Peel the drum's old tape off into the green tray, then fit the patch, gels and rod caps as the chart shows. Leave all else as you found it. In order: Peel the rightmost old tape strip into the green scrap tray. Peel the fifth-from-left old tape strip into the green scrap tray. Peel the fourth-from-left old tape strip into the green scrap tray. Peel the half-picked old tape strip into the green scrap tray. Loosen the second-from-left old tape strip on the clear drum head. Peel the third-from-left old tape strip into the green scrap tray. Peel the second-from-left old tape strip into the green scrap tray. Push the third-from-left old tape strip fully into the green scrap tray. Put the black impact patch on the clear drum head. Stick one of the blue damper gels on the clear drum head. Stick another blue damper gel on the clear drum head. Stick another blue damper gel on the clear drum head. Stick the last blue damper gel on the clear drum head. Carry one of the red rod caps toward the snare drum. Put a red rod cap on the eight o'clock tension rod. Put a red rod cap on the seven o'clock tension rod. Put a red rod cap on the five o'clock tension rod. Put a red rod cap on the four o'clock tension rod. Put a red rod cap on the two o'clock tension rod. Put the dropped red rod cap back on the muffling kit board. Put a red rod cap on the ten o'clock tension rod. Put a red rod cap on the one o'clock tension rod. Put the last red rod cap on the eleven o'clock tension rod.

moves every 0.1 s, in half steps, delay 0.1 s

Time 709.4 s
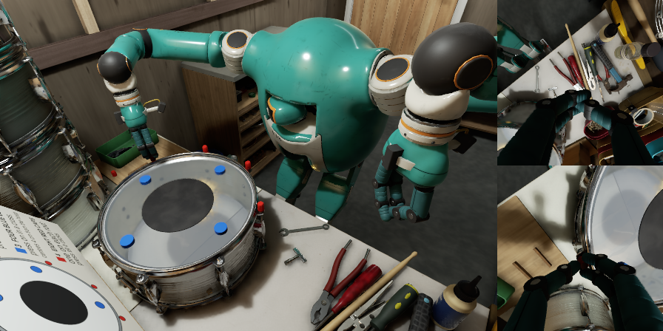C540 R425617407509599488536485408000t500492644i512511647m488506646e410565489 L552593324500600500520500402000t500499639i512507641m488500645e624550334

Ri500482491m500492496
R500502500t500505498i500494498m500498499
Rt500499500i500501500m500502500
Rt500498500i500503500m500503500
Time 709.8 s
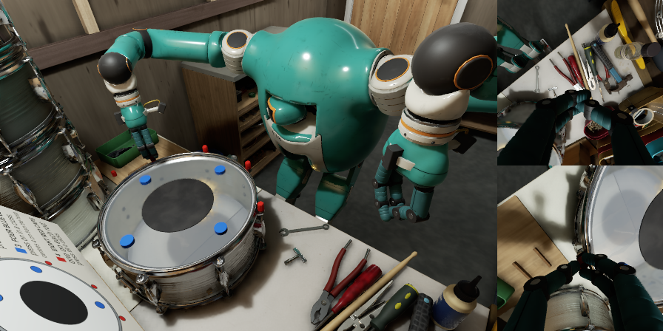C540 R425617407509599488536485408000t500492645i512511647m488505645e410565489 L552593324500600500520500402000t500499639i512507641m488500645e624550334

Rt500496500i500503500m500505501
Rt500496500i500504500m500506501
Rt500489500i500509499m500516501
Rt500490501i500509499m500518501
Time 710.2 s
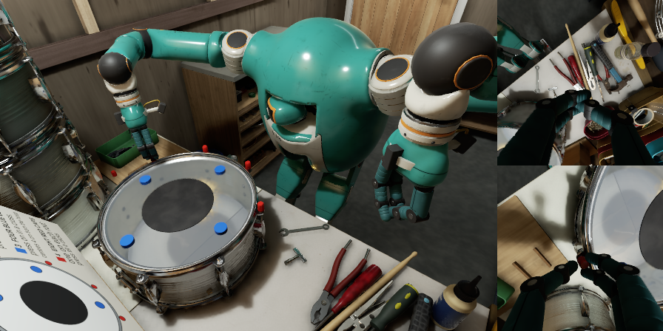C540 R425617407509599488536485408008t500487645i512516647m488509645e410565489 L552593324500600500520500402000t500499639i512507641m488500645e624550334

Rm500515501
Ri500501500m500504501
Rm500499500
Ri500498500m500497500
hold
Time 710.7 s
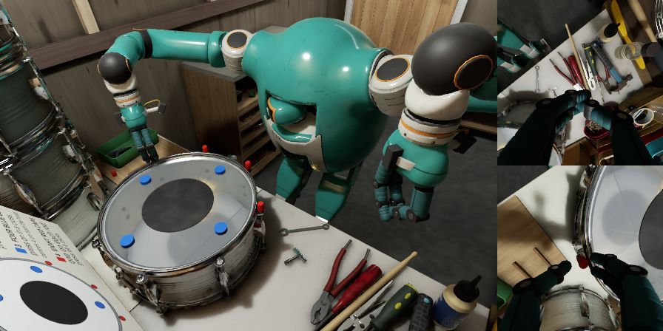C540 R425617407509599488536485408027t500478646i512522647m488522647e410565489 L552593324500600500520500402000t500499639i512507641m488500645e624550334

R500494500505500503500i500499500e499490490
R500486500510500508500m500499500e497492476
R503478495516500512500e495494460
R505476488518500514500
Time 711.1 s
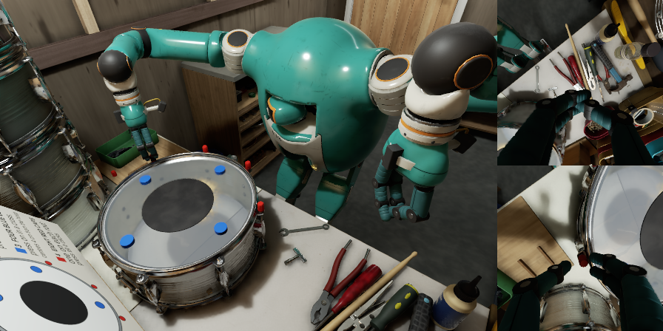C540 R425615407506600493536491407026t500478646i512521647m488521646e410564486 L552593324500600500520500402000t500499639i512507641m488500645e624550334

R511484472511500509500
R516496460
R511506472
R505512488
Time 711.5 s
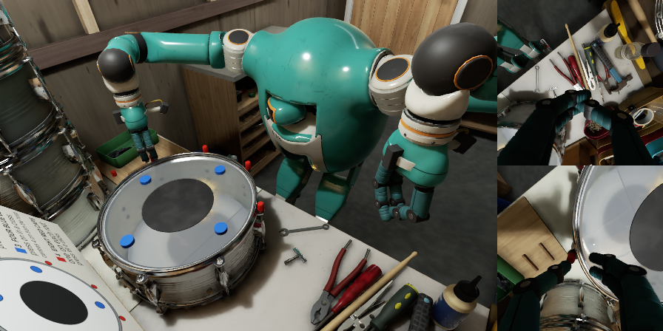C540 R427613401500600500537500407026t500478646i512521647m488521646e409564475 L552593324500600500520500402000t500499639i512507641m488500645e624550334

R501516496
R500516500
R500514500t500499500
hold
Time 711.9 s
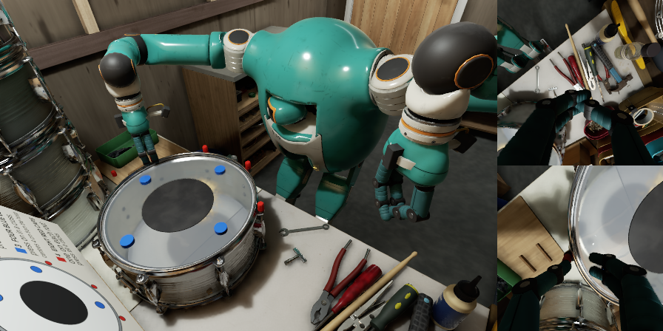C540 R428614400500600500537500407026t500478645i512521647m488521646e409565473 L552593325500600500520500402000t500499639i512507641m488500645e624550334

hold
Rt500499501
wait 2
R500494500499500498500
R497478503t500499502
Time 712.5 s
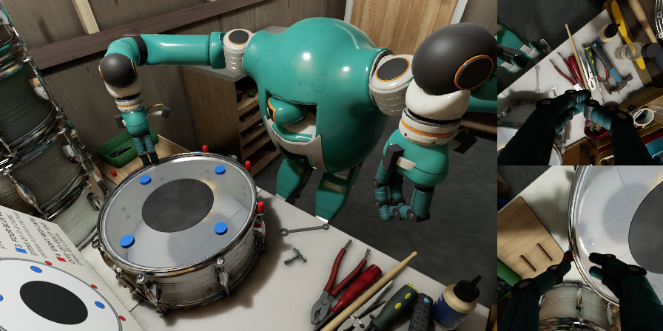C540 R428614400500600500536500407026t500478645i512521647m488521646e409565472 L552593325500600500520500402000t500499639i512507641m488500645e624550334

R481462514500506500500t500500501
R462458529500512500500t500501500
R437476549498520501500
R414500565500526500500
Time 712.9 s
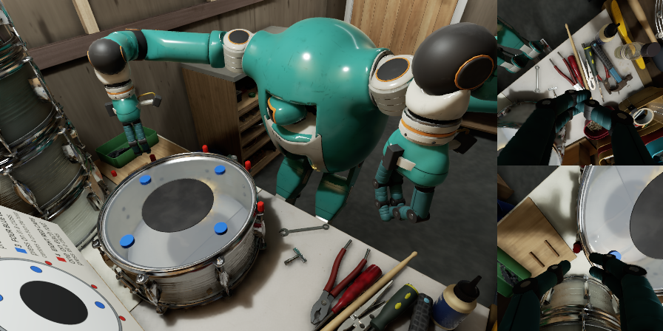C540 R422607404500600500531500405026t500478646i512521647m488521646e409562476 L552593324499600500520500402000t500499639i512507641m488500645e624550334

R404512572500528500500
R405518570500528500500
R410538556500526500500
R416562540501520502500e505506528
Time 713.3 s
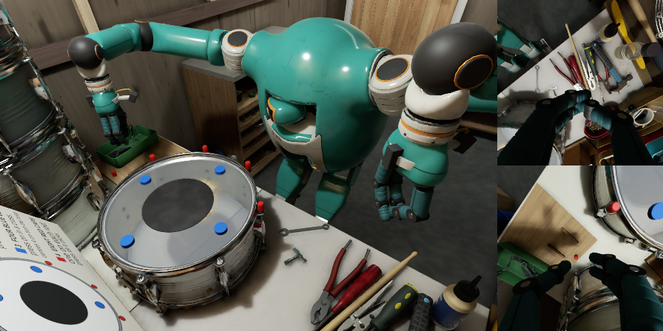C540 R401610419501600500510500400026t500478646i512521647m488521646e412560492 L552593325499600500520500402000t500499639i512507641m488500645e625550334

R434588516501510502500e499518502
R455602496
R474602488
R485586490
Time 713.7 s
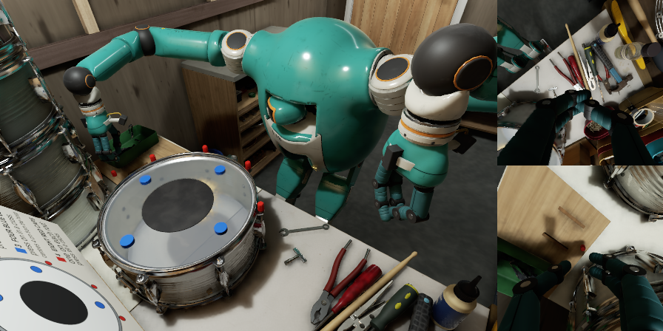C540 R388630422501600500503500400026t500478646i512521647m488521646e412565494 L552593324500600500520500402000t500499639i512507641m488500645e625550334

R495566495
R499544498
R500522500
R500506500500502500500
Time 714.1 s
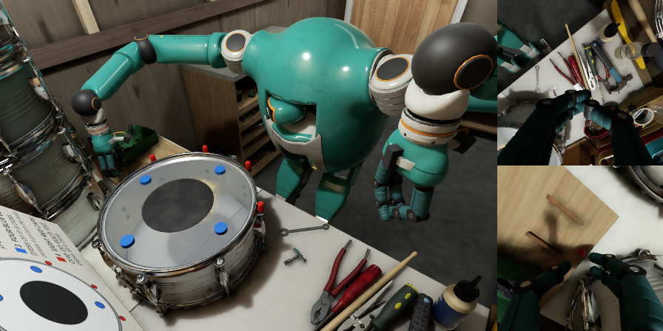C540 R387643421500600500503500400026t500478646i512521647m488521646e410571492 L552593324500600500520500402000t500499639i512507641m488500645e625550334

hold
R502500499
R502502499
R500514500
R500526500
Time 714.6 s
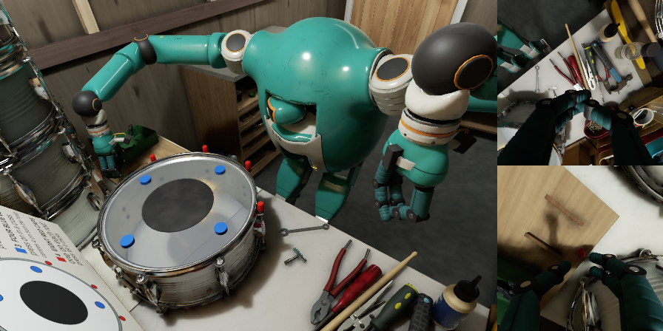C540 R387643421500600500502500400026t500478646i512521647m488521646e410571492 L552593324500600500520500402000t500499639i512507641m488500645e625550334

R501530502
R499528502
R498526501
R500522500
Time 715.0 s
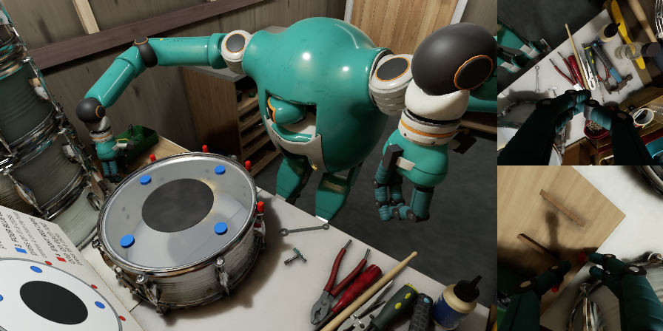C540 R387649421500600500502500400026t500478646i512521647m488521646e410574491 L552593324500600500520500402000t500499639i512507641m488500645e625550334

R500520500
R500518500
R500512500
hold
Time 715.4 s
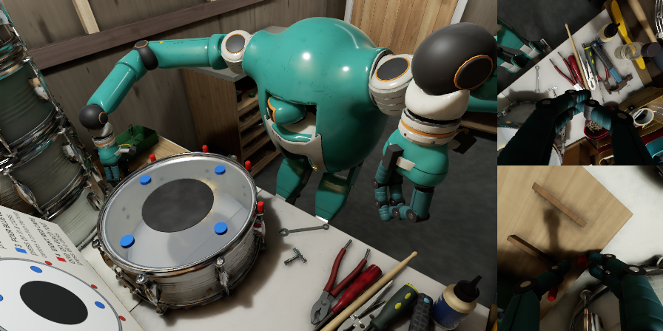C540 R387654421500600500502500400026t500478646i512521647m488521646e410576491 L552593324500600500520500402000t500499639i512507641m488500645e625550334

hold
hold
Rt500506500i500495500m500495500
R501500498
Rt500506500i500495500m500495500
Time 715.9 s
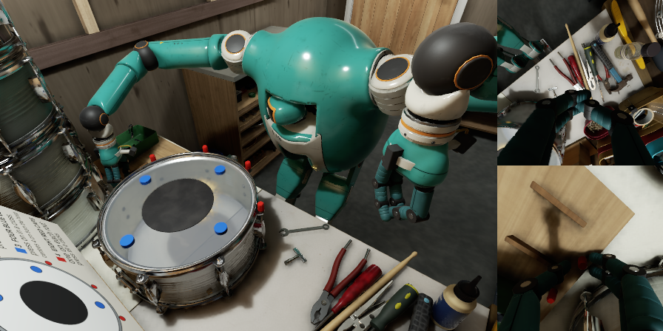C540 R387654421500600500502500400024t500479646i512520647m488520646e410576491 L552593324500600500520500402000t500499639i512507641m488500645e625550334

Rt500506500i500495500m500495500
Rt500506500i500495500m500495500
Rt500506500i500495500m500495500
Rt500506500i500495500m500495500
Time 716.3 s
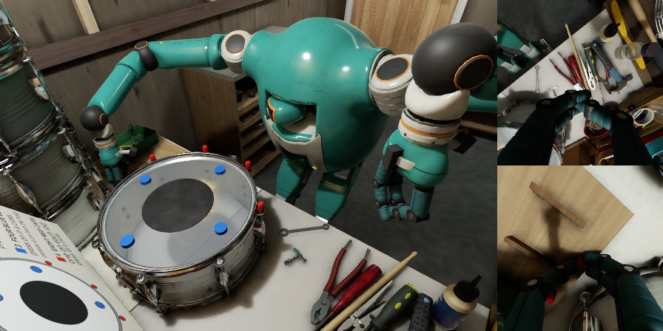C540 R387654421500600500502500400010t500487646i512514647m488514647e410576490 L552593324500600500520500402000t500499639i512507641m488500645e624550334

Rt500501500i500495500m500498500
Rt500504498i500498499m500498499
Rt500508496i500495498m500495498
Rt500512494i500493496m500492496
